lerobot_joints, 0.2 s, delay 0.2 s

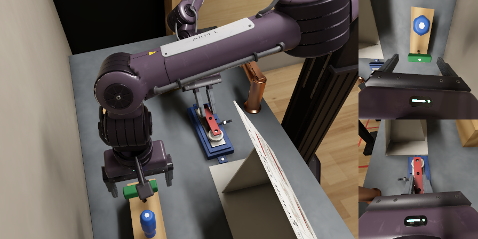R joints 34 18 -64 83 -49 -10 -154, 399 143 68, -4 76 -65, 100 7 1, 21. L joints 90 32 -113 40 -75 17 9, 624 382 169, 0 0 -100, 100 -2 0, 104. Torso joints 881. Base. Camera 612 704 774, -14 -61 -78, -97 24 -2
{"right_j1.pos": 33.9, "right_j2.pos": 18.4, "right_j3.pos": -64.3, "right_j4.pos": 83.4, "right_j5.pos": -48.9, "right_j6.pos": -10.4, "right_j7.pos": -154.3, "right_grip.pos": 19, "left_j1.pos": 90.4, "left_j2.pos": 31.8, "left_j3.pos": -112.9, "left_j4.pos": 39.8, "left_j5.pos": -74.8, "left_j6.pos": 17.3, "left_j7.pos": 9.0, "left_grip.pos": 94, "t1.pos": 881.3, "forward.pos": 0.0, "left.pos": 0.0, "turn_left.pos": 0.0}

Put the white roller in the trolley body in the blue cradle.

{"right_j1.pos": 33.8, "right_j2.pos": 18.2, "right_j3.pos": -64.5, "right_j4.pos": 82.9, "right_j5.pos": -48.6, "right_j6.pos": -10.2, "right_j7.pos": -154.7, "right_grip.pos": 0, "left_j1.pos": 90.4, "left_j2.pos": 31.8, "left_j3.pos": -112.9, "left_j4.pos": 39.9, "left_j5.pos": -74.8, "left_j6.pos": 17.3, "left_j7.pos": 9.0, "left_grip.pos": 94, "t1.pos": 881.3, "forward.pos": 0.0, "left.pos": -0.2, "turn_left.pos": 0.0}
